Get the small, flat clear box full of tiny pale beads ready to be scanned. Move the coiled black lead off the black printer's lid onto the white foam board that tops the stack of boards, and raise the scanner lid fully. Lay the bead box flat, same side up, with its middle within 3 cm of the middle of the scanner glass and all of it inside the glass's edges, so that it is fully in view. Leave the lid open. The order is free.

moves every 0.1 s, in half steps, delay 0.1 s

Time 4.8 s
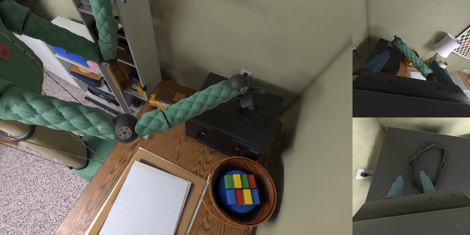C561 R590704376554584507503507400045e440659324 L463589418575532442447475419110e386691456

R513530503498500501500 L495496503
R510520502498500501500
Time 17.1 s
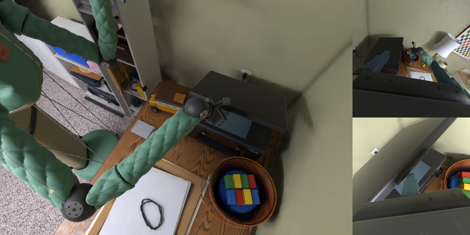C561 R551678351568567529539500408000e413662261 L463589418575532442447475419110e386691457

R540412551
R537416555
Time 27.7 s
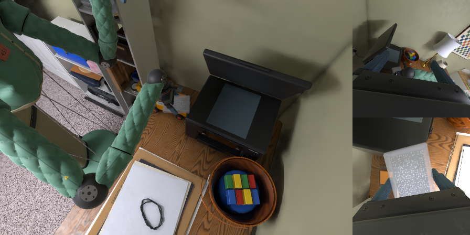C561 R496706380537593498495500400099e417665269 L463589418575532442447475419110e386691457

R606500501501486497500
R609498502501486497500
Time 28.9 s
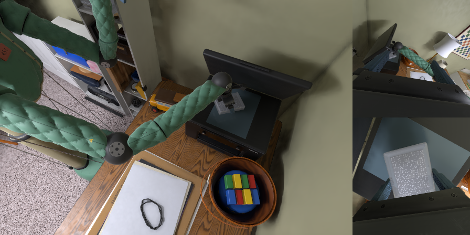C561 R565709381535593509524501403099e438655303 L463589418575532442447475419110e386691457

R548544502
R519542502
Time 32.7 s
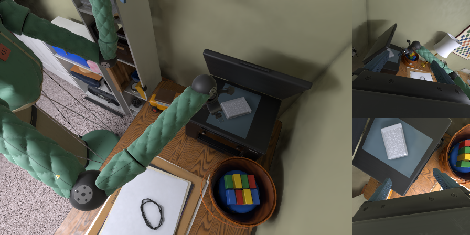C561 R540683356536593510527500404110e425646267 L463589418575532442447475419110e386691457

R496496502
hold
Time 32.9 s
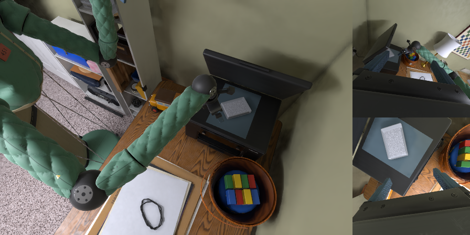C561 R540683356536593510527500404110e425646267 L463589418575532442447475419110e386691457

hold
hold
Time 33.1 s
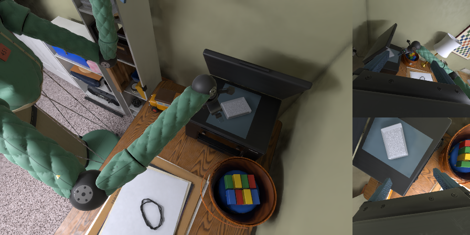C561 R540683356536593510527500404110e425646267 L463589418575532442447475419110e386691457

hold
hold
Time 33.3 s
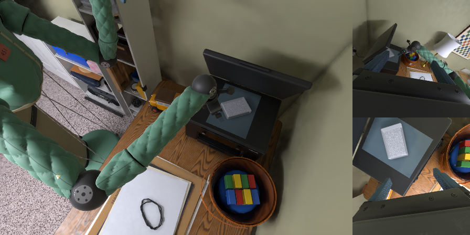C561 R540683356536593510527500404110e425646267 L463589418575532442447475419110e386691457

done
